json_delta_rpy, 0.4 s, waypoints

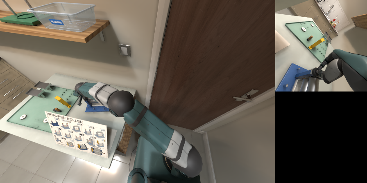R 320 707 164, 20 0 -98, 11 99 2, 0, tips 9 45 119, 16 57 124, 7 44 66. Base. Camera 13 190 803, 59 13 -80, 21 -98 0

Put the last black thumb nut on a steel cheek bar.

{"arm": {"position": {"x": 1.0, "y": -4.4, "z": -4.6}, "rotation": {"roll": 0.6, "pitch": 16.4, "yaw": -22.1}, "grip": 0.04, "thumb": {"thumb_x": 6.1, "thumb_y": -12.4, "thumb_z": 4.3}, "index": {"index_x": -0.1, "index_y": 2.2, "index_z": 0.3}, "middle": {"middle_x": 0.1, "middle_y": 1.1, "middle_z": -2.8}}}
